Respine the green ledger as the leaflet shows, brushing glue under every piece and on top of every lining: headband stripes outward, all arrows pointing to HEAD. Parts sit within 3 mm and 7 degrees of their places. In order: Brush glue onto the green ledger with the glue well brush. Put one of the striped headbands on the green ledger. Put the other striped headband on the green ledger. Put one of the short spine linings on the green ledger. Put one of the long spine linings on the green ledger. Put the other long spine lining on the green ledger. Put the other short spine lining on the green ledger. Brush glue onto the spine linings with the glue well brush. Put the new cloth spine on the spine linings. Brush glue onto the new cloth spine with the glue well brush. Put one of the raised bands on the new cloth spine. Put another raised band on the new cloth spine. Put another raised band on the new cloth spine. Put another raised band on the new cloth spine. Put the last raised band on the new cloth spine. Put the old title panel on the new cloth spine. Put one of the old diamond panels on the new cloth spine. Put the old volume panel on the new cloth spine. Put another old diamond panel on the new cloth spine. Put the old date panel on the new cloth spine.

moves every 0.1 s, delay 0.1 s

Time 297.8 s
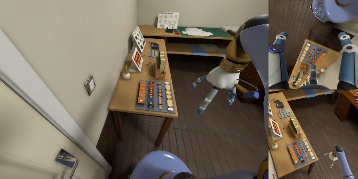C545 R574584320500600501403500522142t500418647i571541647m429541647e541533247 E513545

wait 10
R500497500
R500491500e500491500
R500482500e500482500
R500475500e500477500
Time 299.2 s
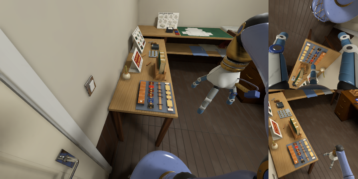C545 R574583320500600501403500522142t500418647i571541647m429541647e541534247 E513545

R500474500e500478501
R500475500e500479501
R500478500e500479500
R500481500e500479500
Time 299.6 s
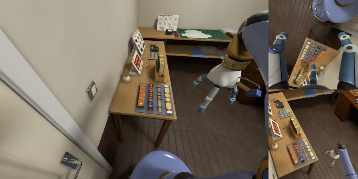C545 R574582320500600501403500522142t500418647i571541647m429541647e541534247 E513545

R500486500e500479499
Re500487499
hold
hold
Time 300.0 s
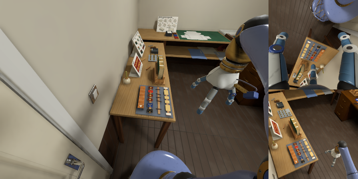C545 R574584320500600501403500522142t500418647i571541647m429541647e541533247 E513545

hold
hold
E497501
E479509
E450520
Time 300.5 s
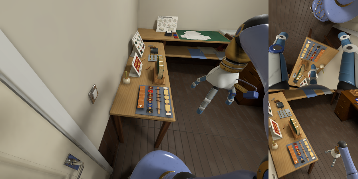C545 R574584321500600501402500522142t500418647i571541647m429541647e541533247 E512545

E424531
E415535
E430528
hold
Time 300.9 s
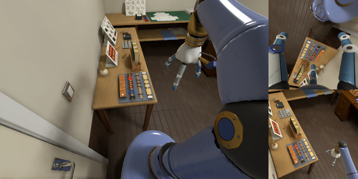C552 R545581340500600501400500493142t500418647i571541647m429541647e534531260 E496552

hold
hold
hold
hold
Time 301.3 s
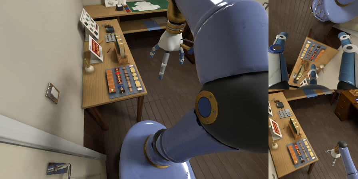C554 R533581344500600501402500483142t500418647i571541647m429541647e531530264 E490554

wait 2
B500498501
B502494505
B504487510
B506480515
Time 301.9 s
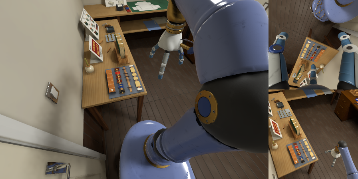C554 R533580345500600501402500483142t500418647i571541647m429541647e531530264 E490554

B508473521
B511467526
B513461531
B514455536
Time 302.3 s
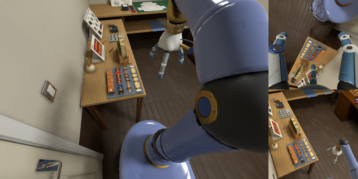C554 R533581344500600501402500483142t500418647i571541647m429541647e530530263 E490554

B516449540
B518445544
B520441547
B522437550
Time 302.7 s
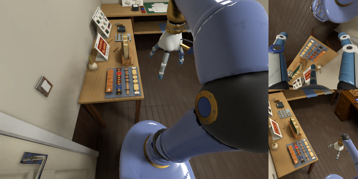C554 R533581344500600501402500483142t500418647i571541647m429541647e528530263 E490554

B523433553
B523431555
B524429556
B525428556
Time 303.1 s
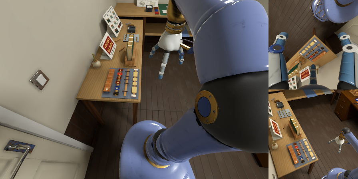C554 R533581344500600501402500483142t500418647i571541647m429541647e528530263 E490554

B525428557
B524429557
B524430556
B523432554
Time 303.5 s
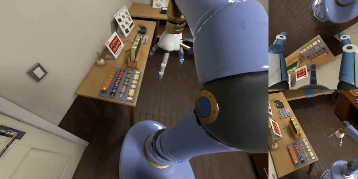C554 R533581344500600501402500483142t500418647i571541647m429541647e528530263 E490554

B523433553
B521437550
B520440547
B518445543
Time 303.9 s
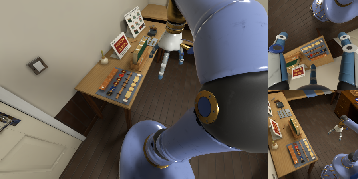C554 R533581344500600501402500483142t500418647i571541647m429541647e528530263 E490554

B517450540
B514455536
R499499500 B512460531
B510467526
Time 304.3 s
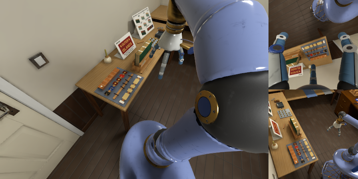C554 R533581344500600501402500483142t500418647i571541647m429541647e529530263 E490554

B509474521
B506480515
B504487510
hold
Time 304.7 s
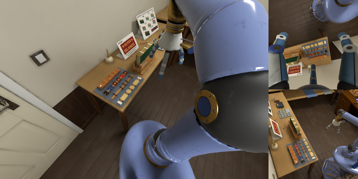C554 R533580344500600501402500483142t500418647i571541647m429541647e530530264 E490554

B502496503
B504493505
B508488510
B512483514
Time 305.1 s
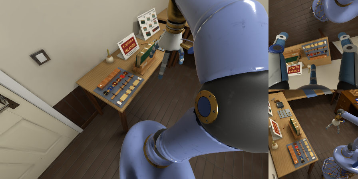C554 R533580345500600501402500483142t500418647i571541647m429541647e531530264 E490554

B516477518
B520472522
B524467526
B527462530
